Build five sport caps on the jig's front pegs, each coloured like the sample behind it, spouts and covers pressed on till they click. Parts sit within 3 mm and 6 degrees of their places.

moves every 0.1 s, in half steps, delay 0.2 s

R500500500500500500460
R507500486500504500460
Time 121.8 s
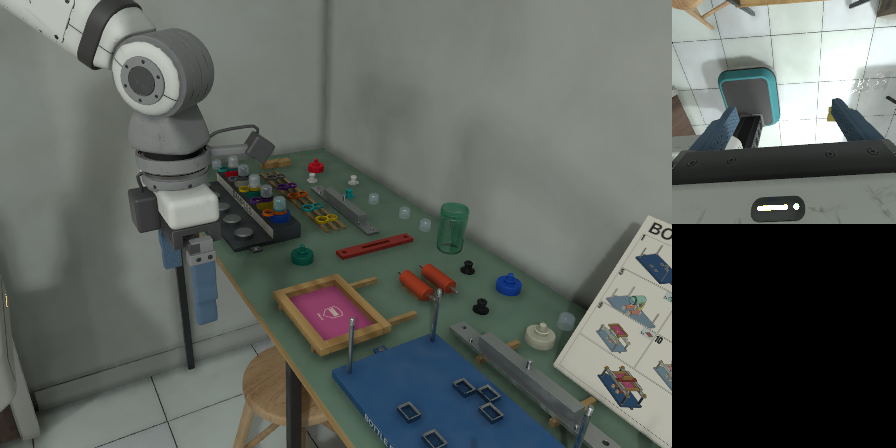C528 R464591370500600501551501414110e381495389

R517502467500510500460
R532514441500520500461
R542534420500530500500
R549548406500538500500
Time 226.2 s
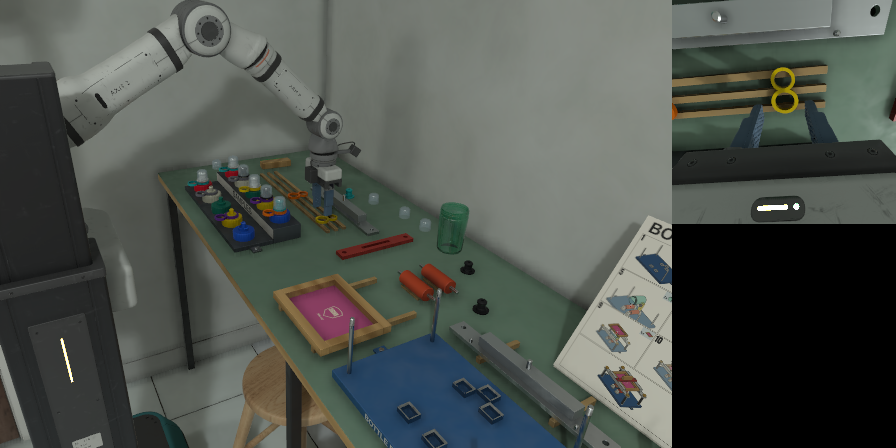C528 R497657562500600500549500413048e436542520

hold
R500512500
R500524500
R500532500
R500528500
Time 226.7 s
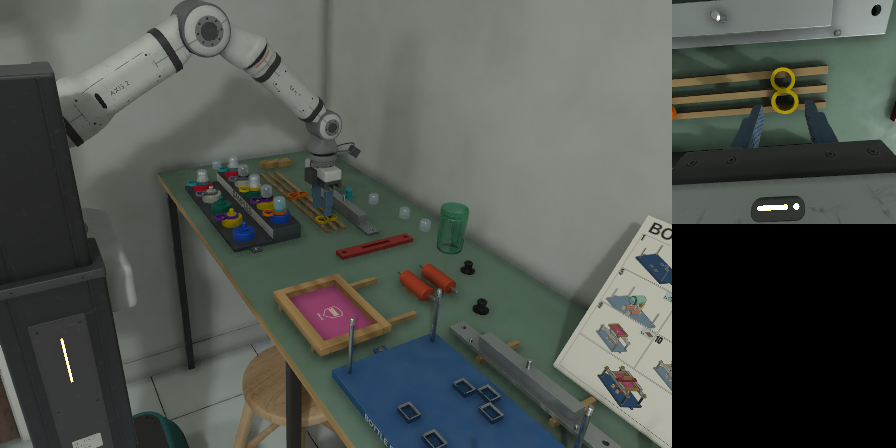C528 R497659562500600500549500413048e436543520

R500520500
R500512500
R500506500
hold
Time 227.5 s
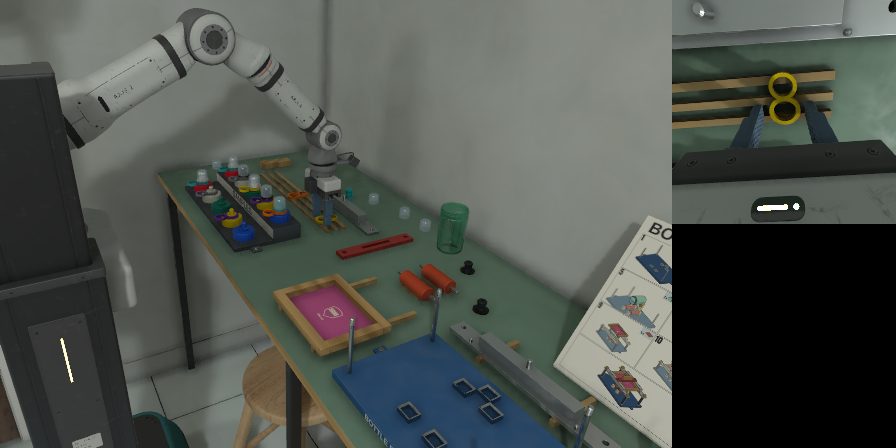C528 R497664562500600500550500413040e438546521

hold
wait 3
R497472500500488500500
R493444501500472500500
R476420502500446500500
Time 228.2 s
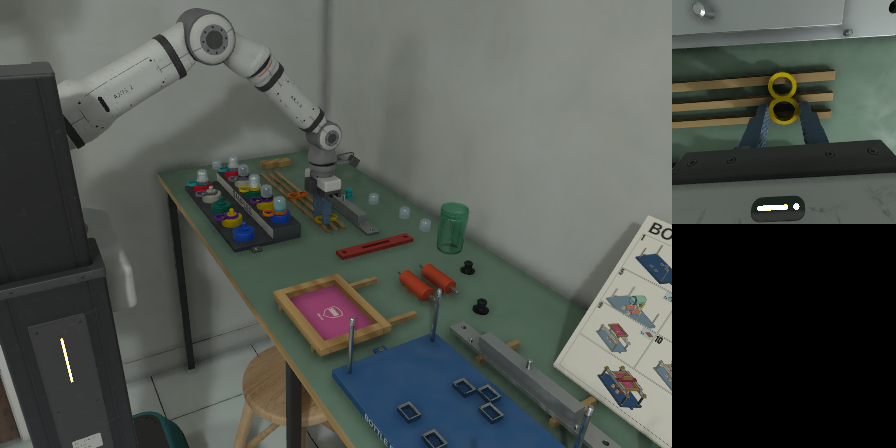C528 R497662562500600500552500415035e437545521

R457418505498424501500
R441426508497412500500
R433440508498408501500
R430454507498408501500
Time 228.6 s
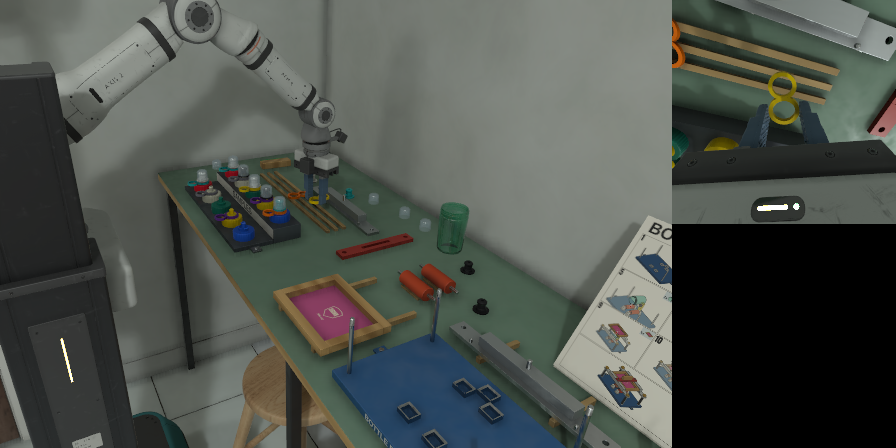C528 R490646563500600500586500448035e429532519

R428462509498408501500
R428470509500408500500
R428476509500406500500
R429480506500408500500
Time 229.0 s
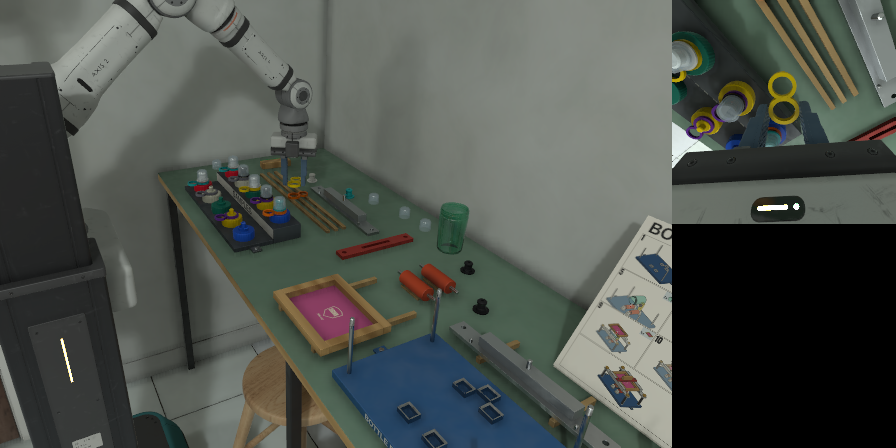C528 R475638565500600500599500511035e419522518

R427484507498408501500
R426488508498408501500
R426494508498406501500
R424498510500406500500
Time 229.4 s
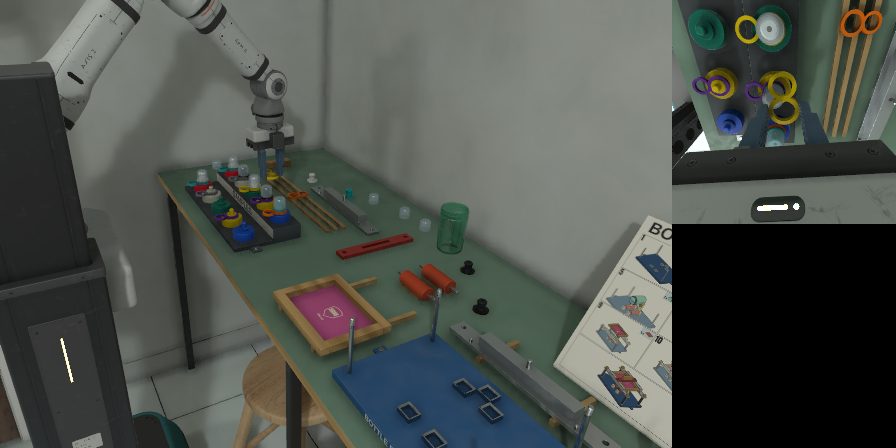C528 R461635566500600500573500569035e410515517

R424502510500408500500
R420512508498408501500
R420522508498408501500
R421538509501410502500
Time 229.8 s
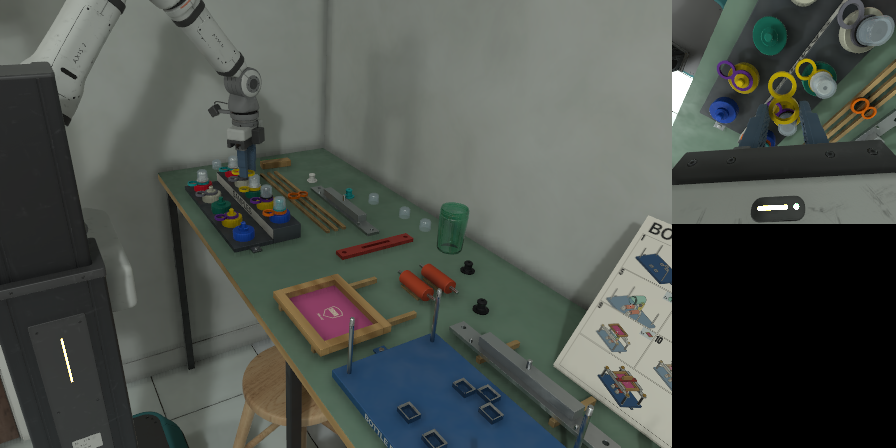C528 R445636569501600499516500599035e402512517

R428552509501414502500
R451558505500430500500
R476554502500450500500
R493534501500474500500
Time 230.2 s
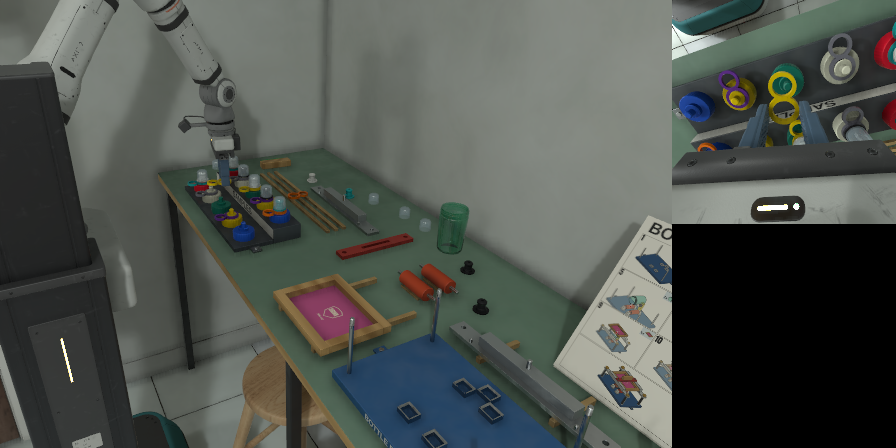C528 R431645570501600500458500591035e398513523

hold
hold
hold
hold
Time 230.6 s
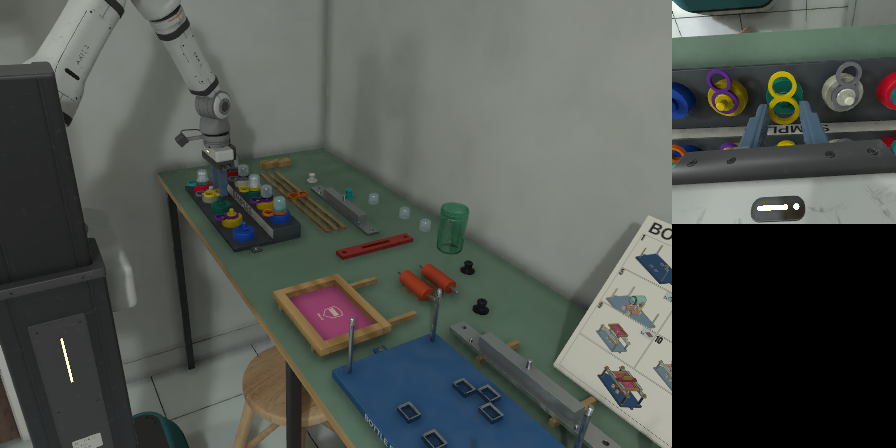C528 R430650570501600500448500585035e399515525

R500512500
R501522502
R501530502
R501526502
R500522500
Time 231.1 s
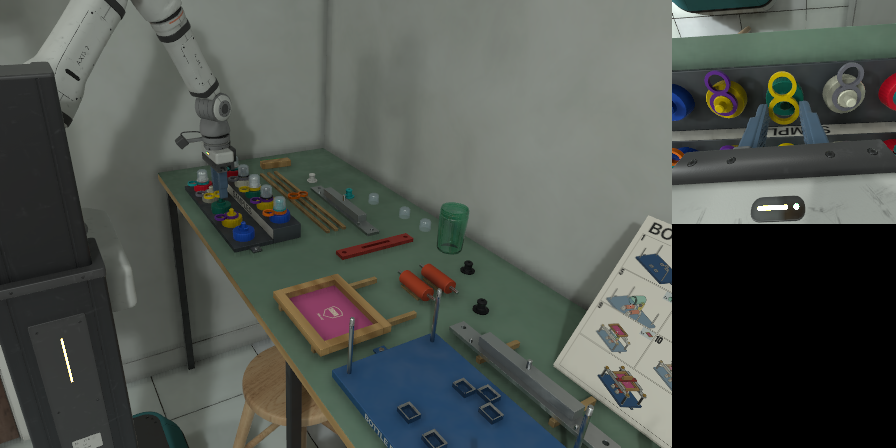C528 R430653571501600500448501586035e401517527

R499518498
R500512500
R500508500
hold
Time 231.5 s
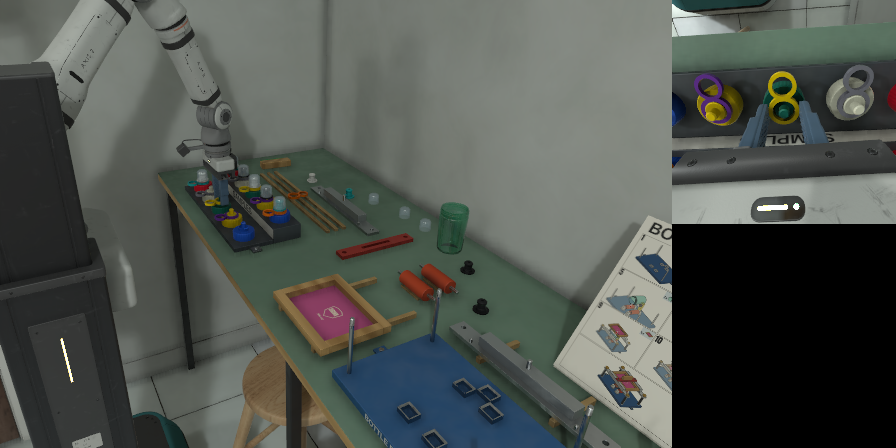C528 R430657571501600500448501586035e402520529

hold
hold
R500500500501500502510
R500500500501500502508
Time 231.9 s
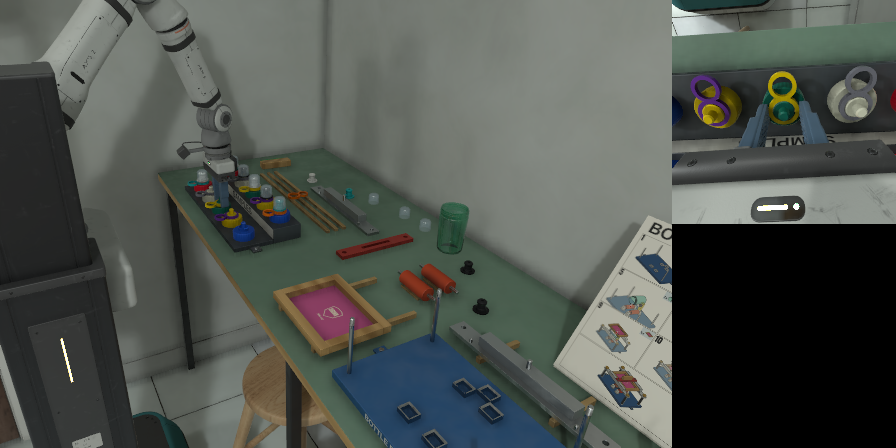C528 R430658571501600500448500586035e402520530

hold
hold
R500494500
R501470502
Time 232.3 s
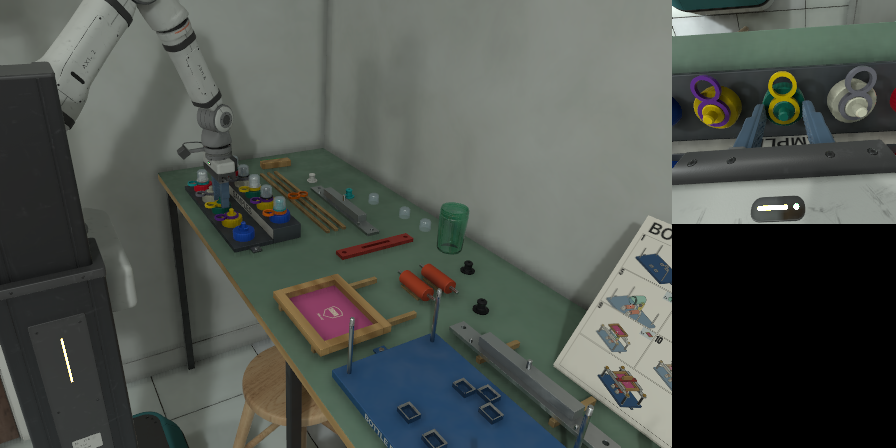C528 R430658571500600500448500586043e403520529

R507440505499500498505
R528414518
R553406534
R581418552
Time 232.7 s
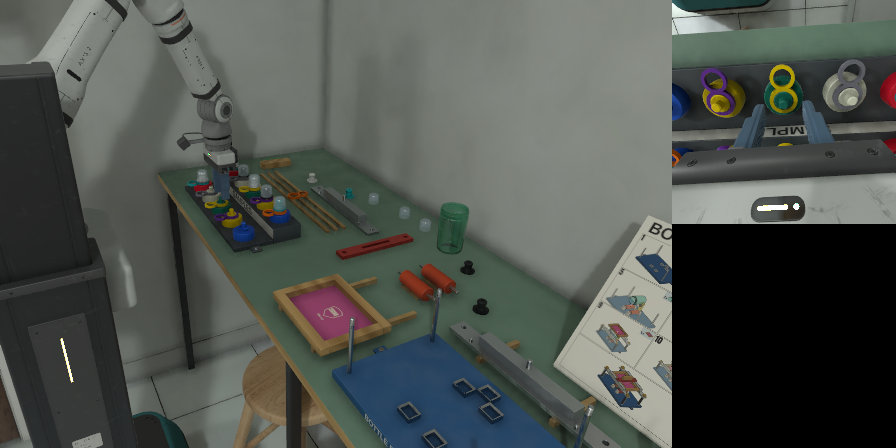C528 R432647572501600500448500586047e400515525

R597438562
R608466568
R614488571
R611518571
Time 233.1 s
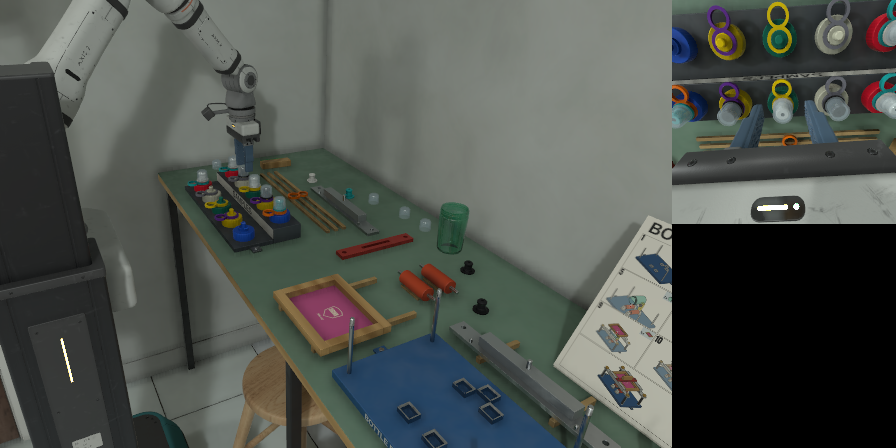C528 R451634583500600500448500585048e405518525

R604546566500498500500
R584578555
R564598540
R535594523
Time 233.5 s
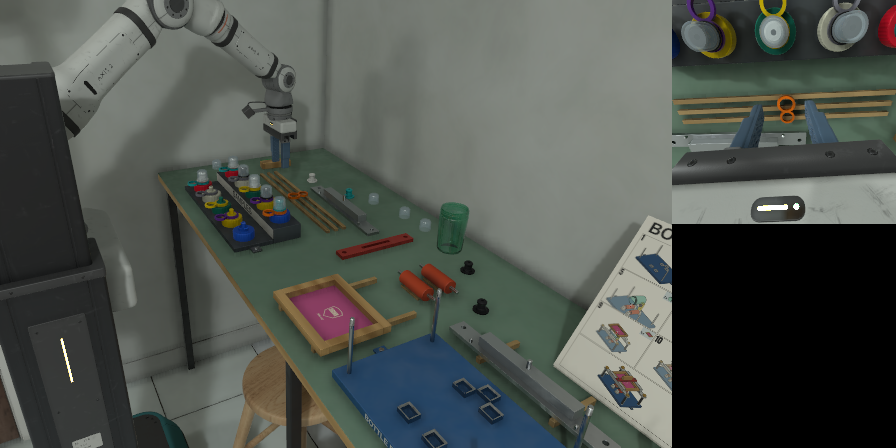C528 R471641596500600499447500585048e418537535

R515574511
R503540503
hold
hold
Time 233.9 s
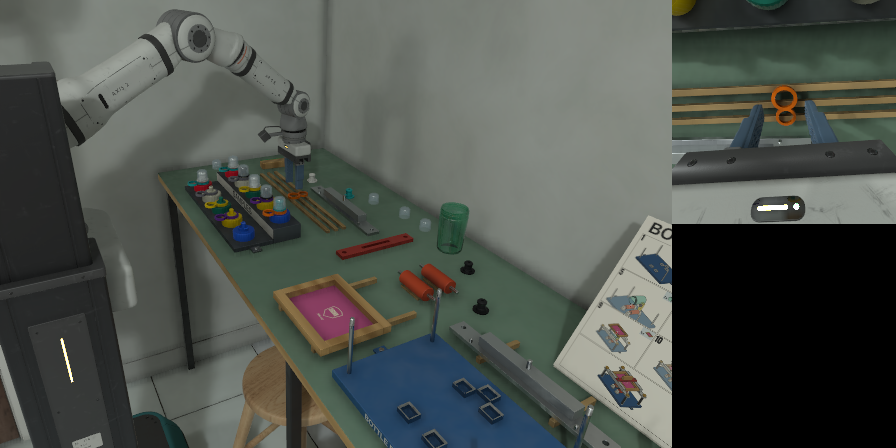C528 R476657599500600500447500585048e424549540

hold
R500500500
R500502500
R500512500
R502522499
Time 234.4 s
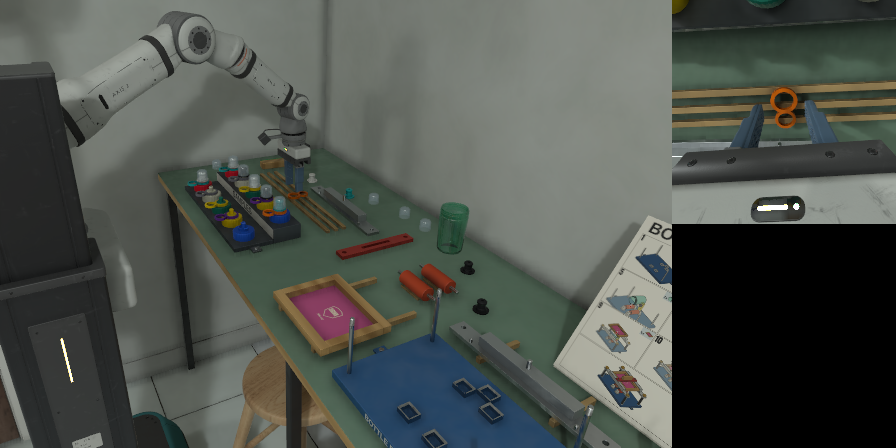C528 R476657599500600500447500585048e424549540

R502528499
R500526500
R500520500
R500512500
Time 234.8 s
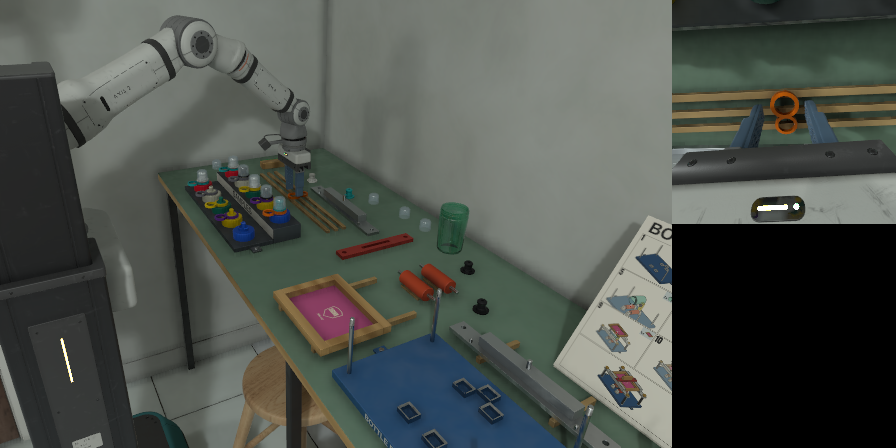C528 R476662599500600500447500585048e425552541

hold
R500502500
R500500500500500500483
hold
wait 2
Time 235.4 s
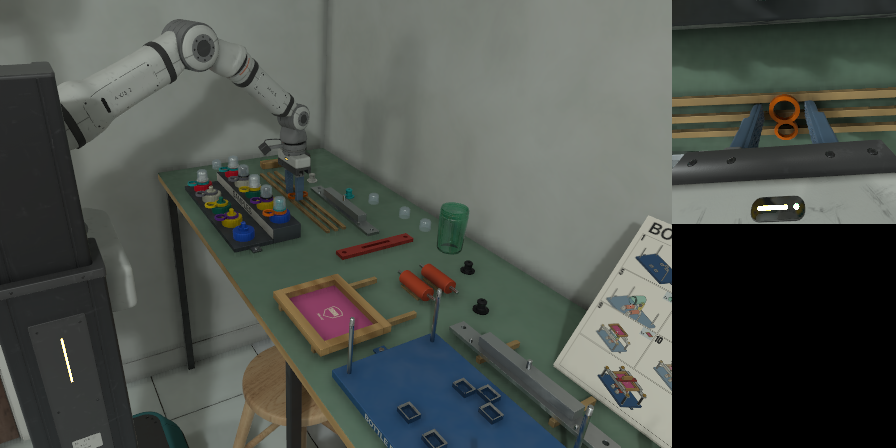C528 R476663599500600500447500585048e425553541

hold
hold
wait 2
R499472498500512500500
R498444494500528500500
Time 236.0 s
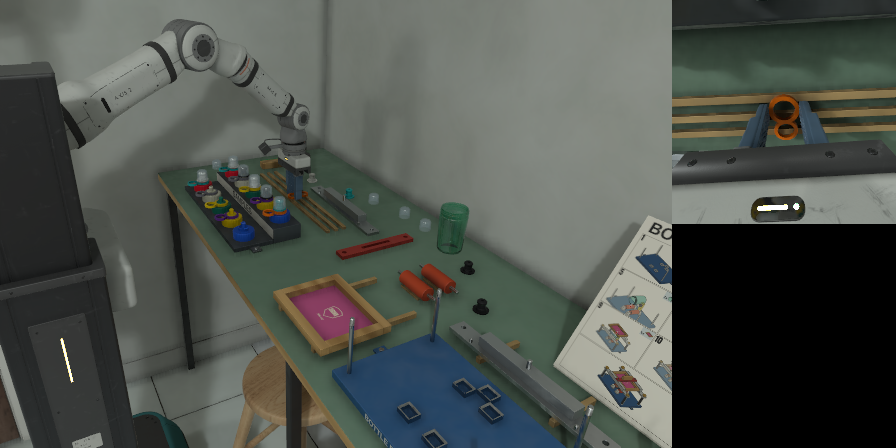C528 R476663599500600500447500585035e425553541

R492418478500554500500
R483418459500578500500
R478424443500590500500
R473440434500592500500
